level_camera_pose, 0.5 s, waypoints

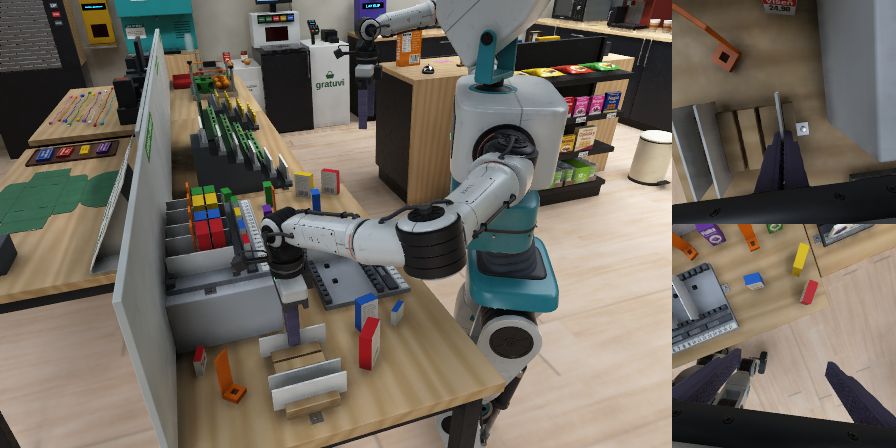R 84 415 1419, 0 100 0, 22 0 98, 128. L -106 660 717, 0 100 0, -31 0 95, 3. Base. Camera 706, -1 49 87, 100 3 0
R521604605500600500522500598128 L474665429500600500469500595003 B500500500

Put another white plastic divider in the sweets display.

L480650439500600500470500595000
